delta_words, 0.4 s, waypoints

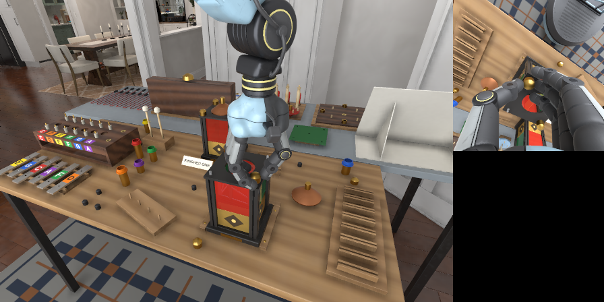R 50 318 424, -1 100 0, -99 -1 -11, 20, tips 0 -22 176, 30 13 177, 0 21 179, -30 13 177. Base. Camera 541, -2 53 85, 100 4 0

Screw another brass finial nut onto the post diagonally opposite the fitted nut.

R down 6 near 1 cw 1 close 15t500507498i500500500m500489497r500499500 B500500500
